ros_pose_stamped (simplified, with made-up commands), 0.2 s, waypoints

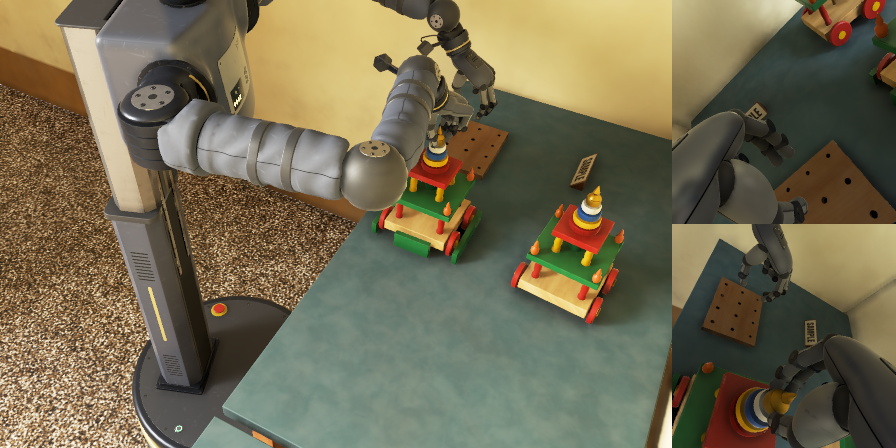R 490 102 254, 0 0 -100, 61 79 0, 17, tips 12 31 124, 24 62 126, 6 62 125, -9 41 57, -21 40 52. L 560 350 152, 0 0 -100, -88 48 0, 40, tips 15 -19 124, 24 -74 125, 7 -74 125, -10 -40 66, -22 -39 59. Base. Camera 447 -990 1101, -10 69 -71, 99 15 0
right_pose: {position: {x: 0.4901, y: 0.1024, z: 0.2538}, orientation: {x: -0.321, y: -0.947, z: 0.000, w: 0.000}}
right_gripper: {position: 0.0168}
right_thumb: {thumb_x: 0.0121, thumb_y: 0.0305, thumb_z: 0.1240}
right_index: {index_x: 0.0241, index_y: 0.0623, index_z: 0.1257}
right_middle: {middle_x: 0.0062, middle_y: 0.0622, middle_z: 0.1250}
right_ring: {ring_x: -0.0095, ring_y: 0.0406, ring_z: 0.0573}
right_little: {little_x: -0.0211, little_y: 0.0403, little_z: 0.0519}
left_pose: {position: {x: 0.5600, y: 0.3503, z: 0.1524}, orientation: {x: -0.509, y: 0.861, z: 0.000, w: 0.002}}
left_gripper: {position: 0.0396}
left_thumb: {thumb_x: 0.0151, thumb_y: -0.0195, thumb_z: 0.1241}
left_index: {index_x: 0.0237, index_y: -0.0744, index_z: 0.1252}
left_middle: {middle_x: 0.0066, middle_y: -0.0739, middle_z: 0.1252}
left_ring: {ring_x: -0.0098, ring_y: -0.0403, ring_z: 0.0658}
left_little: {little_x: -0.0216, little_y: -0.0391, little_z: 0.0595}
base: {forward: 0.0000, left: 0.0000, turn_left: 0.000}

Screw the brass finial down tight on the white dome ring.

right_pose: {position: {x: 0.4902, y: 0.1025, z: 0.2537}, orientation: {x: -0.430, y: -0.903, z: 0.000, w: 0.000}}
right_gripper: {position: 0.0008}
right_thumb: {thumb_x: 0.0181, thumb_y: 0.0535, thumb_z: 0.1160}
right_index: {index_x: 0.0217, index_y: 0.0497, index_z: 0.1216}
right_middle: {middle_x: 0.0058, middle_y: 0.0533, middle_z: 0.1215}
right_ring: {ring_x: -0.0105, ring_y: 0.0416, ring_z: 0.0563}
right_little: {little_x: -0.0210, little_y: 0.0410, little_z: 0.0512}
left_pose: {position: {x: 0.5599, y: 0.3506, z: 0.1524}, orientation: {x: -0.509, y: 0.861, z: 0.000, w: 0.002}}
left_gripper: {position: 0.0393}
left_thumb: {thumb_x: 0.0152, thumb_y: -0.0193, thumb_z: 0.1241}
left_index: {index_x: 0.0236, index_y: -0.0744, index_z: 0.1252}
left_middle: {middle_x: 0.0066, middle_y: -0.0741, middle_z: 0.1252}
left_ring: {ring_x: -0.0099, ring_y: -0.0408, ring_z: 0.0657}
left_little: {little_x: -0.0206, little_y: -0.0391, little_z: 0.0591}
